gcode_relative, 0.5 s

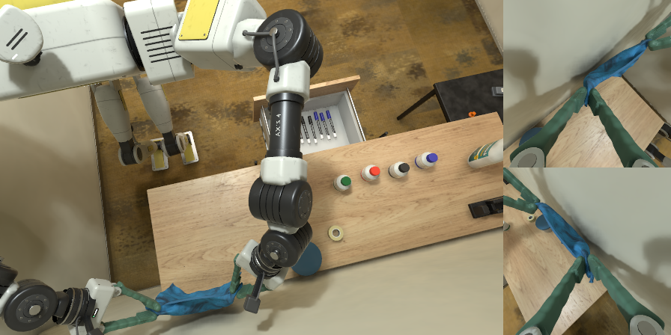R 757 126 532, 37 56 -74, 83 -56 0, 4. L 757 336 531, 39 -47 -79, -75 -66 2, 3. Camera 629 394 1238, -21 5 -98, 22 97 0

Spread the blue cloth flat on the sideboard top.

T1 G91 G1 X0.2 Y-0.2 Z-25.1 A0.0 B0.0 C0.0 S5.6
T2 G91 G1 X0.3 Y5.1 Z-24.9 A0.0 B0.0 C0.0 S0.2
